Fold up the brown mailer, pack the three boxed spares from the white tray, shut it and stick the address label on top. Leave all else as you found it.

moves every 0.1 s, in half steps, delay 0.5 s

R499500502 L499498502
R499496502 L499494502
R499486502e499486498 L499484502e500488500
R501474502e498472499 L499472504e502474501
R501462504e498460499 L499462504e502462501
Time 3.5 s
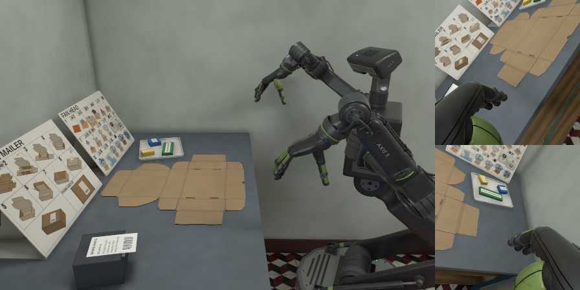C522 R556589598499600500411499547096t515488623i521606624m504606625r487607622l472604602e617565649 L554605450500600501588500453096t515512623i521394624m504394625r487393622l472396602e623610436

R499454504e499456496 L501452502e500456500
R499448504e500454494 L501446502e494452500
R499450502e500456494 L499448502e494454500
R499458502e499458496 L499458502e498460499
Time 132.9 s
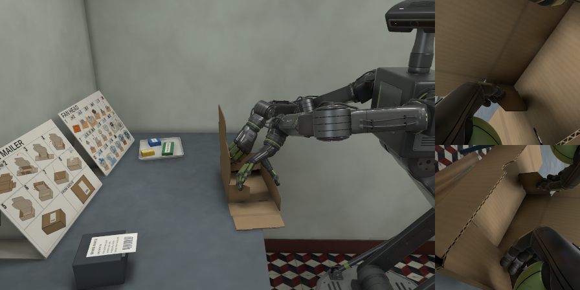C522 R515637560440575529484524404034t513514625i520564625m504561624r488558622l473560609e599605618 L533641506509589455599497513096t515518619i523388621m503387622r487387618l472390599e573572462

R508500502474480497500t503508499i501498499m501500500 Li489503500
R508498502471480498500t503506500 Lm513505500
R508498502471480498500t503505499i500501500 Lm513505501
R506496502471482498500t502504500m500501501
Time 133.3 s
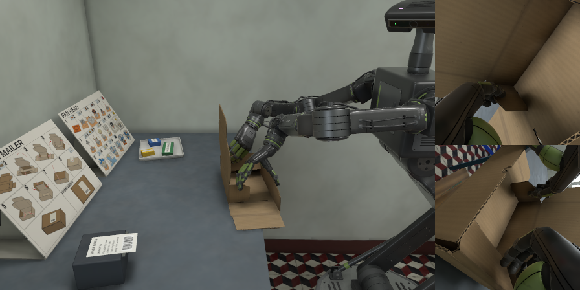C522 R515637562439579509496507400029t512519624i520563625m504562624r488558622l473560609e604606623 L533641507509589455599497513096t515518619i523389621m503388622r487387618l472392600e573572462

R504496501472482496500 Li488503501m514504501
R501498502472482496500t502507500i500505500m499506500r500509500l500509500
R501498502472482496500t502509500 Lt501500501
R501498502472480496500t502510500m500504500r500508500l500508500 Li488504500
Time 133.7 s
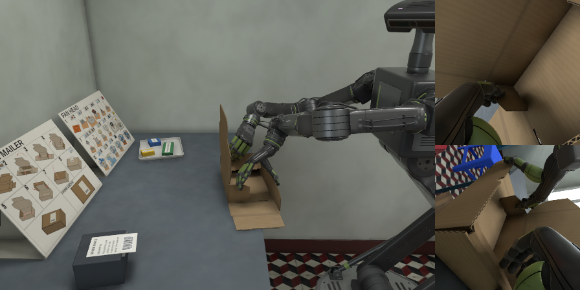C522 R517637562441579483510487401026t513520624i521561625m505561625r488558622l473560609e607609625 L533641507509589455599497513096t515518619i523388621m503388622r487387618l472392600e573572462

R502498501470480496500t503510499 Li487504499
R500498500471482494500t503510499 Lm515505501l499498499
R501498496476484495500t503511498
R502498492486490498500t503511498 Lt501497501l499498498
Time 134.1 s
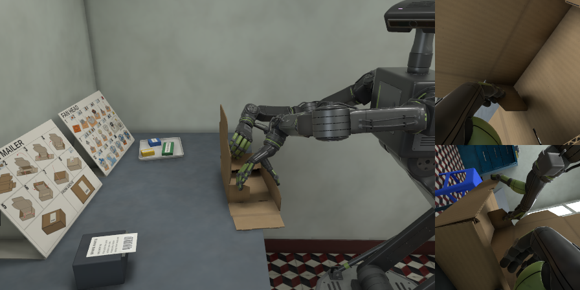C522 R517636563447574460523467409030t514521625i521565625m504566625r488564622l473567609e606612621 L533641507509589455599497513096t515519619i522388621m503387622r487387618l472392600e573572462

Rt503512498 Ll500499499
Lt501497501i487505500
R502498499500500500500t502512498 L501498498500500500500m516505500
hold
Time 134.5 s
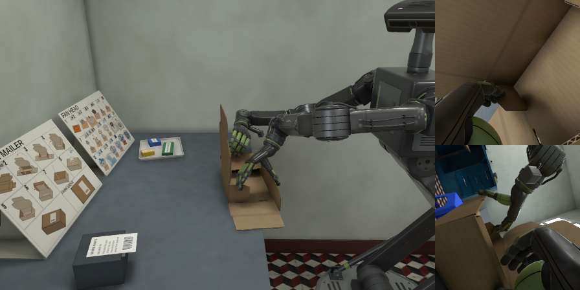C522 R518635565456566439532448421029t514523625i521567625m504567625r488568622l473570609e601612614 L533641507509589455599497513096t515520619i522388620m503387622r487387618l472391599e573572462

hold
Rt500507498 Lt502498501i486505501
R504496495
Rt499506498
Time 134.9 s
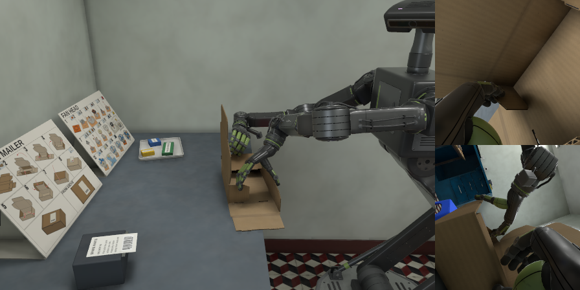C522 R518635565457565437533447422026t516526625i521567625m504567625r488568622l473570609e601611614 L533641506508589456599498514096t514519620i522388620m503389623r487387618l472390598e573572461

Rt499505498 Lt502498501i485505500m516502500
R503496488t499504498 L504504501499502496500m516502499
R503496482t499503499 L507510504498504493500m516501499
R503496482t498504499 L507512504496504493500
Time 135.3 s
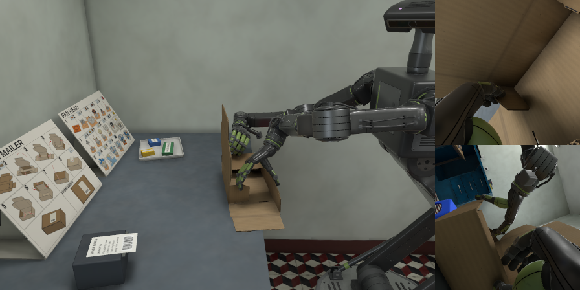C522 R518635565457565437533446422023t517529624i521567625m504567625r488568622l473570609e601612614 L532641506508589456599498514096t514518620i522388621m504390623r487387618l472390598e573571461

Lt502498500i485507500m517502499
R501498490498498501500
Rt499509499 Li486509501
hold
Rt500510499 Lt501503498i486507499m519500497r500497498l500498498
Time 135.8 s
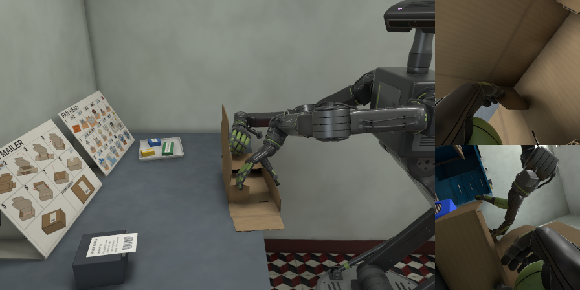C522 R518635564457565437533447422027t516525624i521567625m504567625r488568622l473570609e601612614 L533641507509589456599497513096t515518620i521386620m503388622r487387618l472390598e573572461

Rt500511498 Lt501505498m520499497
L508508500t501505498i486507500m520499497
Rt500511498 L508508500t500504498
Rt501511498 Li487506501m518499499
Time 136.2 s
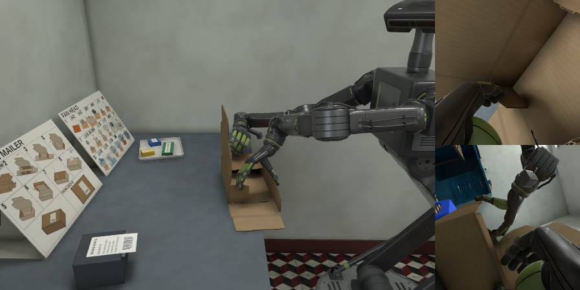C522 R518635563457564437534446423028t515524625i521567625m504567625r488568622l473570609e601612613 L533641507509589455599497514096t516516620i521386619m502388622r487387618l472390598e573572462

Rt501511498 L508506502t499495502i496502501m506500500r500503502l500503503
Rt501511498 Lt499492503i499503501m503501500
Li499503501m502502500r500503502
Lt501494502m503502501
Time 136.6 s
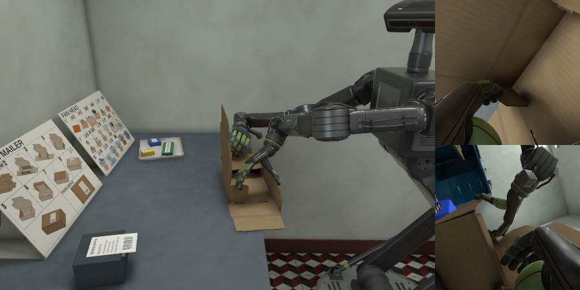C522 R518635563457564437534446423027t514525625i521567625m504567625r488568622l473570609e601612613 L533642507509589455599496514096t516521618i521383617m502386620r487385616l472388596e573572462

Li499504502
hold
Rt502507498
Lt502499501m503502501
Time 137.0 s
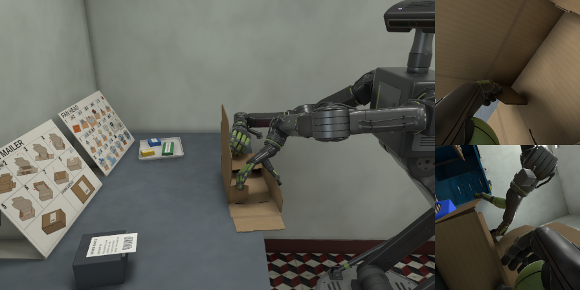C522 R518635563457564436534446423025t514527624i521567625m504567625r488568622l473570609e601612613 L534642507510589455599496514096t514519618i522381616m500384619r487387618l472390598e573572462

L502502501t502502500i499503502m503500501r500498499l500498498
Rt502506498 L502500501t500506499m503499500r500495497l500496497
Lt499506498l500495496
Rt501505499 L502500499t499505498
Rt501504500 Li499504502m504499499
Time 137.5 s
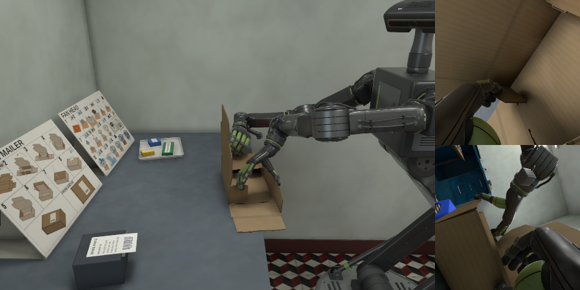C522 R518635563457564436534446423024t514528624i521567625m504567625r488568622l473570609e601612613 L534642507510589455599495513096t513516619i522381616m500384619r487388619l472391599e573572462

Rt500503500 L502500501t500501499i499505502
Rt500502500 Lt502501499i498506502m505499499
Rt500502500 Lt504501499i498506503m506498500
Rt500501500 Lt504500500i498507503
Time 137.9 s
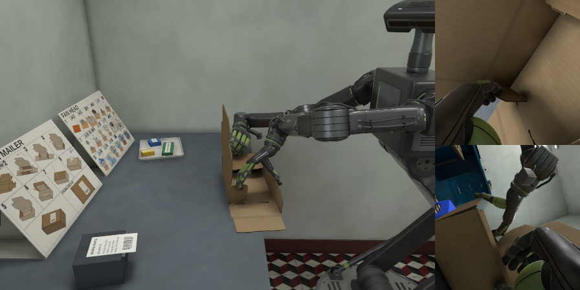C522 R518635563457564436534446423022t516530623i521567625m504567625r488568622l473570609e601612613 L534642507510589455599495513096t512523617i522380616m500384619r487384616l472386595e573572462

L502498501t502499500i498505502r501503502l500503502
Rt499502499 L502498501t500495503m504500500r501504503l500505503
L501496502t499491504i498506503m504501500
L499494502i498506503m503501500
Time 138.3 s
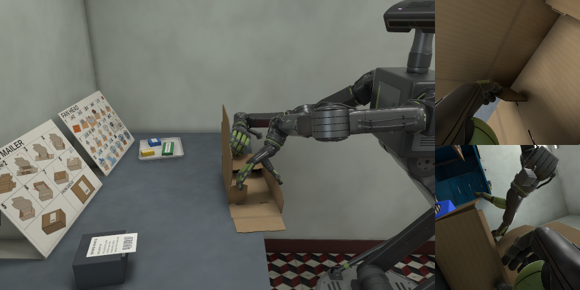C522 R518635563457564436534446423024t516528624i521567625m504567625r488568622l473570609e601612613 L534642507511589455599495513096t514524616i522381616m500384619r487383616l472386595e573572462

Rt499502500 Lm503501500r500502501
Rt499502500 L502496501t500497501m503500500l499498499
Rt499502500 L502496501t500499500i498504502
Lt500501500m503499501r500502501l500499499
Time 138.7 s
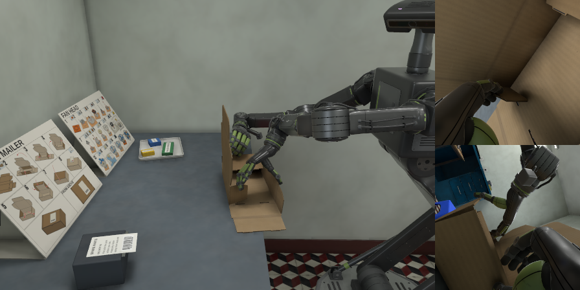C522 R518635563457564436534446423025t516527624i521567625m504567625r488568622l473570609e601612613 L534641507511589455599495513096t515521618i523381617m501385620r488387618l472393600e573572462

hold
L500498500501502498500t500502500l500501501
L498496499502502494500t500501500m503500501r500502501l500501501
L499494498500500492500
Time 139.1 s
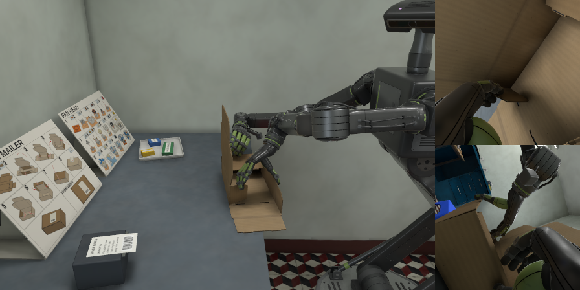C522 R518635563457564436534446423026t515526625i521567625m504567625r488568622l473570609e601612613 L534641507511589455599494513096t515516620i523383618m501387620r488388619l472392600e573572462

Rt500504499 L497496497500500492500
L499498498
hold
L501500498
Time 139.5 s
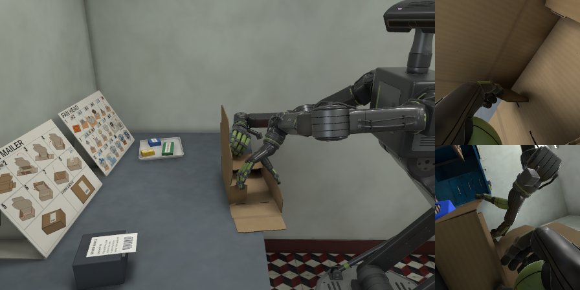C522 R518635563457564436534446423026t515526625i521567625m504567625r488568622l473570609e601612613 L533640507512589455599493512096t515519619i523383618m501387621r487390620l472393600e573571462

hold
hold
hold
L503506497
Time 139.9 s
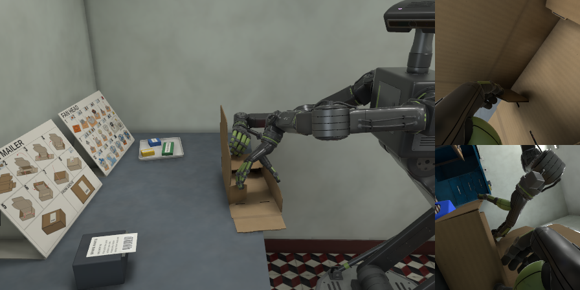C522 R518635563457564436534446423026t515526624i521567625m504567625r488568622l473570609e601612613 L533640507515588455599490513096t515519619i523384618m501388622r488392621l472394601e573571462

L505510497499500502500
L505514497499500502500
R501498496 L505516497499500502500
R502498492 L505518497499502502500
R501496490 L505518495500502500500
R501496488 L505516495
R501496484 L505514495501500496500
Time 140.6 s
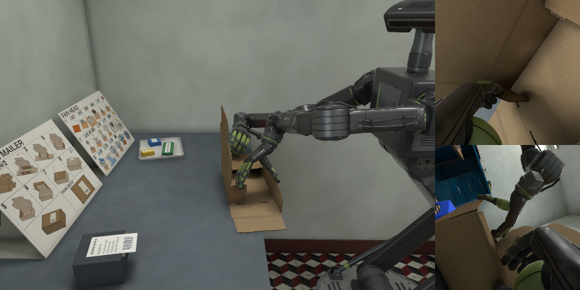C522 R518635563457564436534446423026t515526624i521567625m504567625r488568622l473570609e601612613 L533640507513588455599492513096t515519619i522384618m500388622r487392621l472394601e573572462

R501498482t501507499
R503498482t501509499
Rt501511499
hold
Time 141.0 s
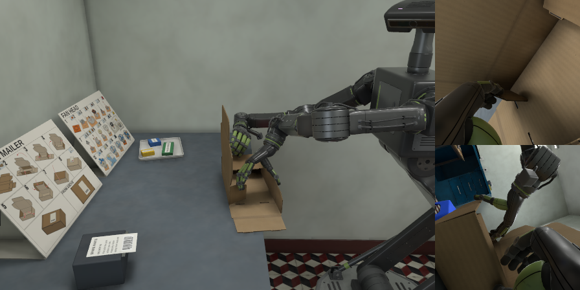C522 R518635562457564436534446423028t515524624i521567625m504567625r488568622l473570609e601612613 L533642507509589455599496512096t514519619i522382618m499386621r487392621l472394601e573573462

Rt502513498
Rt502514498
R503498490502500501500t503508498i500507501m500506500r500507500l500506500
R501498490514506502500t503500498i500512500m500512500r500511500l500512500
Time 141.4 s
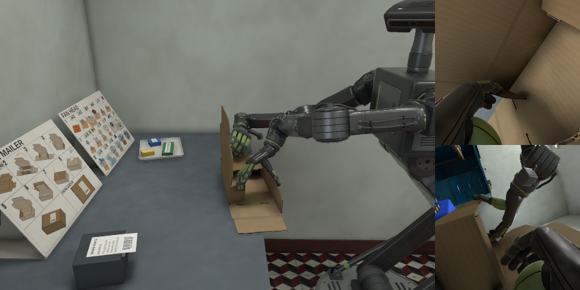C522 R518635560457564437534446423031t514521625i521567625m504567625r488568622l473570609e601613613 L533642507509589455599497513096t513519619i522381617m498386621r487392621l472394601e573573462

R499498487524512503500t503498498i500511500r500511500
R502498486528514504500t502498499
R504500485530516504500t501498500
R503500482529518506500t500499500
R504500480529518506500t500499500
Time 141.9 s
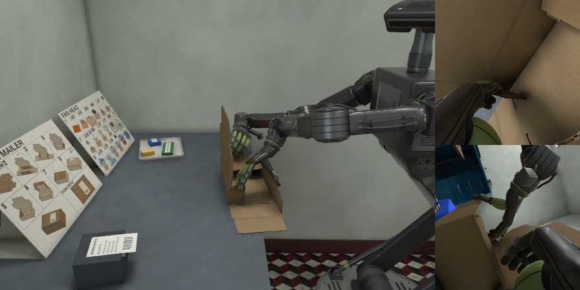C522 R518635560456565439533448421034t515522625i521571625m504571625r487571622l473573609e602613614 L533642507509589455599497513096t513519619i522381617m498386621r487392621l472394601e573573462

R501502484529518506500e503482520
R499504487527520506500t500502500e498480516
R499504489527520506500
R498506491525518507500
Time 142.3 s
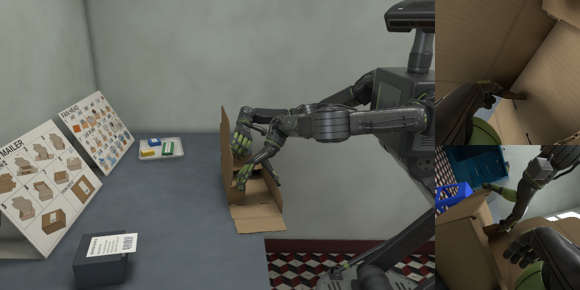C522 R517635558448575460524468408048t516516624i521579625m504579625r487580622l473582609e605612619 L533642507509589455599497513096t514519619i522381617m498386621r487392621l472394601e573573462

R498510491515510504500t500504500
R500514494506504502500
R501518496t500505500
R503518497
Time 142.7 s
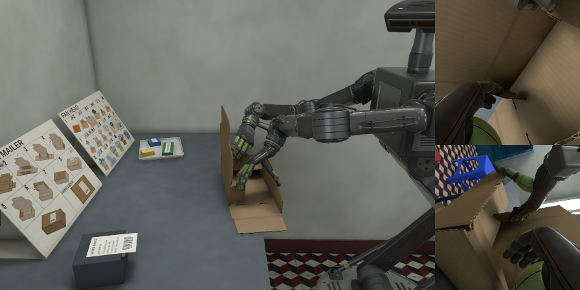C522 R517636557440579486511490401052t515513624i521579625m504579625r487580622l473582609e605608623 L533642507509589455599497513096t514519619i522381617m498386621r487392621l472394601e573573462

R501512496t501505500
Rt502505500
Rt502506500
hold
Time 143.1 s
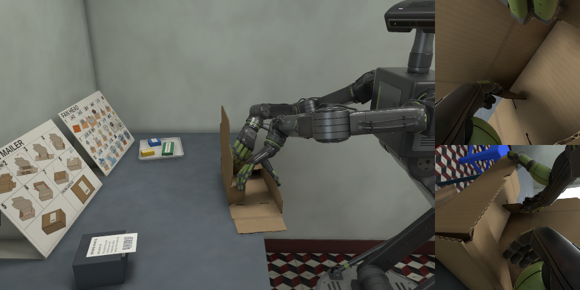C522 R516639556437578498504500400052t515512624i521579625m504579625r487580622l473582609e605609622 L533642507509589455599497513096t514519619i522381617m498386621r487392621l472394601e573573462

R502504499t501503500m500495500r500495500l500494500
R502512501t501501500
R503522505m500495500r500494500l500494500 L507510498
R502522507m500495500r500494500l500495500
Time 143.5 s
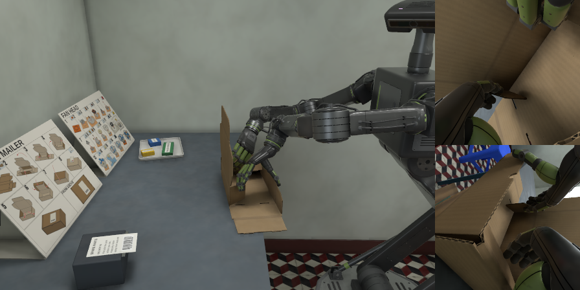C522 R516641556437578498504500400052t514513624i521579625m504579625r487580622l473582609e605609622 L533642507509589455599497513096t514519619i522381617m498386621r487392621l472394601e573573462

R500514508m500495500r500494500l500495500
R499512512t500506500i501497501m500499500r500499500l500499500
R498512514t500508499i501496500m500498499
R498512516m500498499 Lt500500499i499506503m506501500
R498512516t500504500m500496499
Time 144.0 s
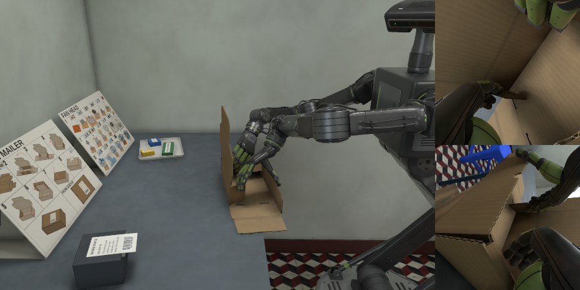C522 R517644556437578497504499400049t515513624i520580625m504574625r487574622l473575609e606611622 L533642507509589455599497513096t514519619i522381617m498386621r487392621l472394601e573573462

R498510516i501494500
Lt500504499i499502501m503497499r501496497l500495496
R501508513 Lt500504499i498503501m504497498
Lm505496498
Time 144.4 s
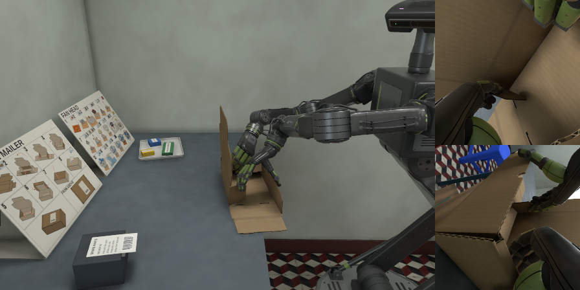C522 R517644557437577496505498400046t515517624i520581625m504575625r487572622l473573609e606611622 L534642507509589455599497513096t515519619i522381617m498385621r487392621l472394601e573573462

R500508508i501494500 Li498505502m506498499r500494497
Li497506502m507498499r500494497
Li497507503m508499500r500494497
Li497508503m508499500
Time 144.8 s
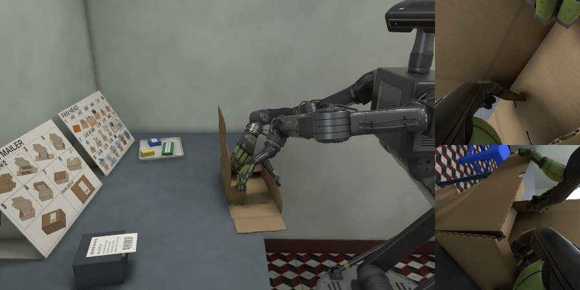C522 R516644558437577496505498400046t515518624i520582625m504576625r487572622l473573609e607611623 L534642507509589455599497513096t515521618i523381617m498385620r487391620l472392600e573573462

Li496508503m509499500
Li496509504m510499500
R500508506504500499500 Li495509504
R500510506511500499500 Li495510504m511498500
